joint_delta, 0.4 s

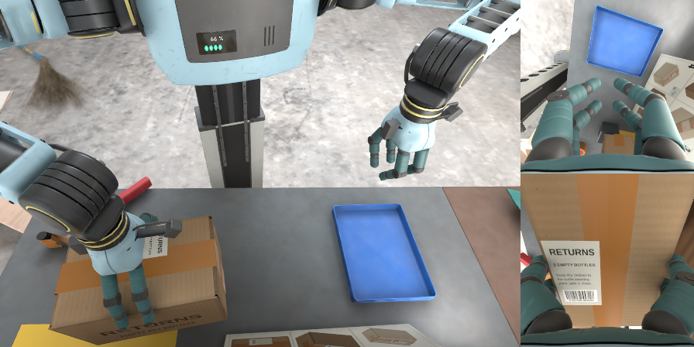R joints 111 62 -125 121 -90 70 -119, 404 -242 266, 0 1 -100, 100 -8 0, 112, tips 18 -82 121, 19 83 120, -19 84 120, -19 -82 121. L joints 87 74 -90 136 -94 89 64, 343 237 311, 0 1 -100, 100 3 0, 16, tips 19 16 131, 19 -16 131, -19 -16 131, -19 16 131. Torso joints 840. Base. Camera 618 -100 739, -59 17 -79, 26 96 1

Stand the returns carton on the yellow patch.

R480592524347519538316500t500504502i500491505m500496502r500506503 L501499501499501502500501t500500500i500500500m500500500r500500500 T499 B500500500
